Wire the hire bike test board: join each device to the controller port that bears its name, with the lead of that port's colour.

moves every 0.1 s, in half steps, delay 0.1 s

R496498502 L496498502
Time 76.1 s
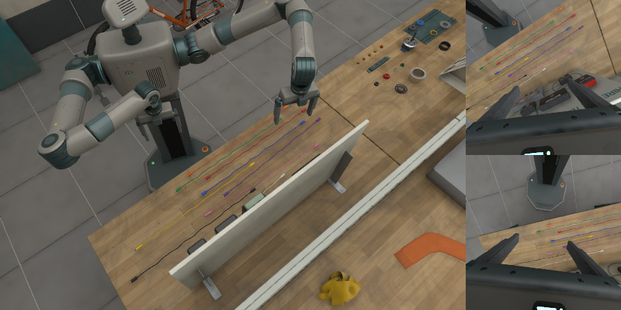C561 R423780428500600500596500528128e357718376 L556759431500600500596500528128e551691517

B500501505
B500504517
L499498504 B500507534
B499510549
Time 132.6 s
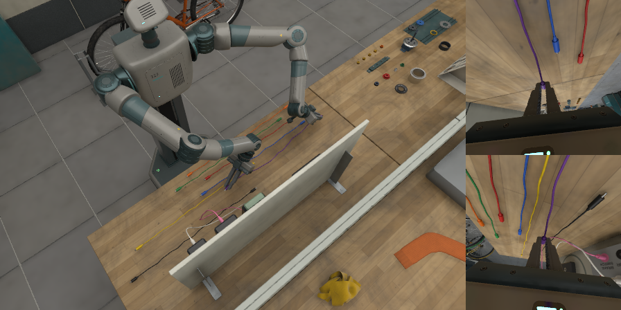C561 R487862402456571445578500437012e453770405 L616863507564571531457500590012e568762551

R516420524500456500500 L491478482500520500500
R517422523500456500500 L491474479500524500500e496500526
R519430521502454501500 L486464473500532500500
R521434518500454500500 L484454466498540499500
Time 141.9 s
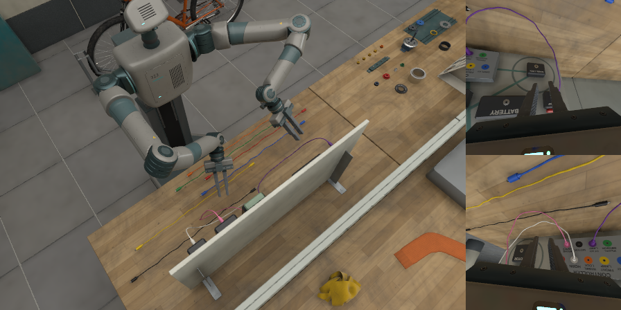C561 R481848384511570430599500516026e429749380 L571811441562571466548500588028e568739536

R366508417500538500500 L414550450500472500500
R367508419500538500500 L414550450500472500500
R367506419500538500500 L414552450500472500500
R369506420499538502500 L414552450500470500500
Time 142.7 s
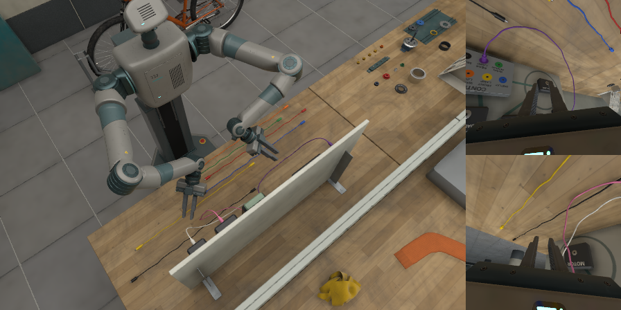C561 R442850359483570431597500476026e398750365 L547827426569571486519501598028e555750488

R367508421500538500500 L412550452500472500500e406510379
R369506423499538502500 L414552453500470500500e401516387
R373506424499538502500e384522491 L415552454500470500500e401528397
R373504424500538500500e386528495 L417552453500470500500e400538410
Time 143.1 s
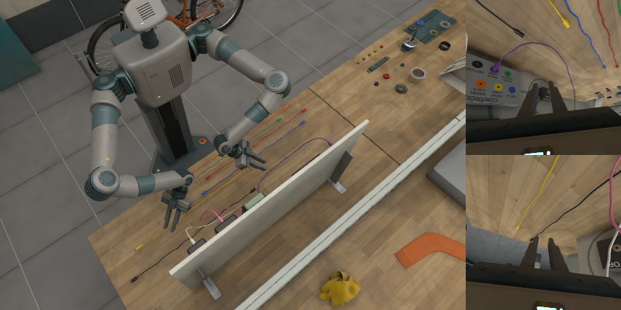C561 R419852344467571437589500454026e379752361 L531837417571571499502500600028e541751468

R372504425500538500500e389522501 L415550454502472501500e393534412
R373506424500538500500e407508502 L414552453499472502500e393540422
R379512421499536502500e421518506 L415554454499472502500
R395520414497534500500e433532508 L424560457499472502500
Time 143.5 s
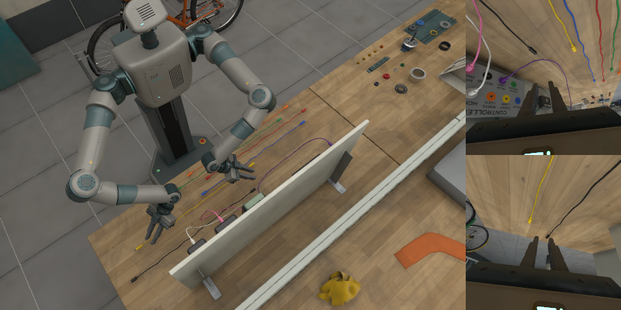C561 R399853332455571446577501436026e361755360 L518845409570571511485499599028e524757454

R420536403497528500500 L442574464499474502500
R450550398500520500500 L464584475499480502500
R481556402 L492582491
R503552416 L514572502
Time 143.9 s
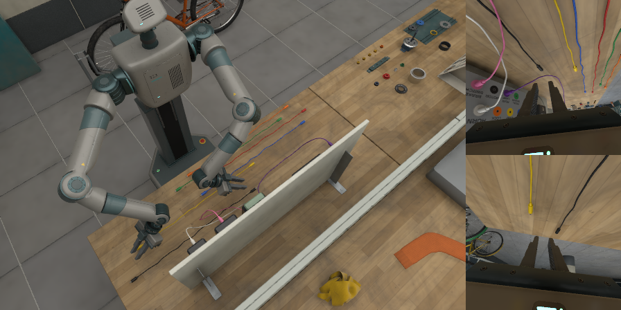C561 R385857319447571453566500425026e354760361 L508854403568571521472499596028e509768446

R511542438497500500500 L523554509
R512528458 L518536510498500499500
R509516477 L512520508
R505508488
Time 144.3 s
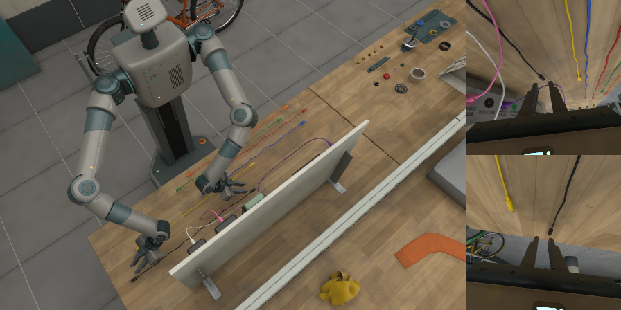C561 R385866305445570456563501423026e360766361 L510866402567571523468499595028e508774447

hold
hold
hold
hold
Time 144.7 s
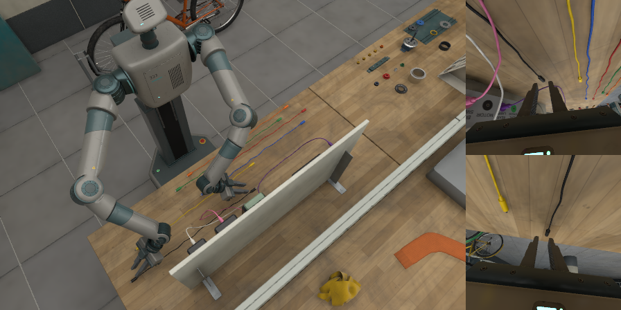C561 R385868303445570455564501423026e361767361 L510868402567571523468500595028e507775447

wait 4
R502496504 L503498505
R503496505
hold
hold
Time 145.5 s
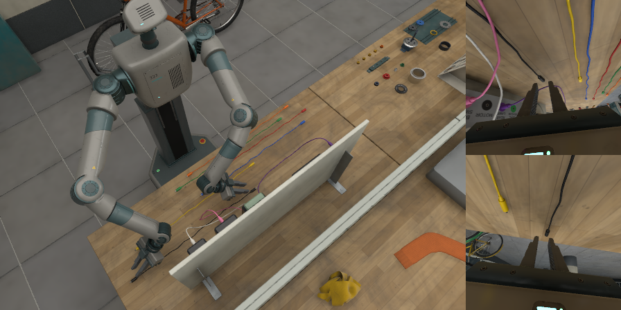C561 R385868303445570455564500423026e361767361 L511868403567571523468500595028e508775447

hold
R496510492 L515512504500502500505
R493524481500502500500 L529526506500504500500
R486538473 L540540508500506500500
